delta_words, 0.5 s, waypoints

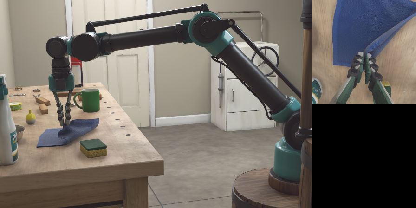R -326 391 1556, 1 100 -1, 100 -1 9, 4. Camera 1343, 0 21 98, 100 2 0

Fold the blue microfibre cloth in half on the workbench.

R left 54 down 27 near 51 tipleft 1 close 4
